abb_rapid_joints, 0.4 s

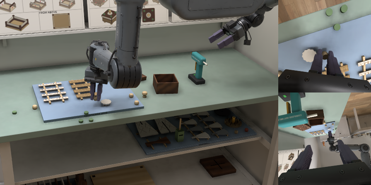R joints 36 72 -68 93 -44 43 18, 381 -290 1009, 0 87 -49, -100 0 0, 70. L joints -14 5 2 101 -17 -88 -11, 341 279 834, -1 8 -100, 46 89 7, 16. Torso joints 665. Base. Camera -1166 676 1630, 83 -33 -44, -35 -94 4
T_ROB_R: MoveAbsJ [36.0,72.1,-67.8,92.7,-44.2,43.0,17.5], vmax, fine, tool0;
T_ROB_R: g_MoveTo 70.0;
T_ROB_L: MoveAbsJ [-14.2,5.1,1.8,101.2,-17.2,-87.6,-10.8], vmax, fine, tool0;
T_ROB_L: g_MoveTo 16.4;
Set_torso [665.3];
Set_base [0.0,0.0,0.0];

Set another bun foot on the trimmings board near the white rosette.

T_ROB_R: MoveAbsJ [35.9,72.1,-67.7,92.8,-44.1,43.0,17.6], vmax, fine, tool0;
T_ROB_L: MoveAbsJ [-8.9,2.8,-7.7,95.4,-14.9,-85.8,-6.7], vmax, fine, tool0;
T_ROB_L: g_MoveTo 0.0;
Set_base [0.0,-0.2,0.0];
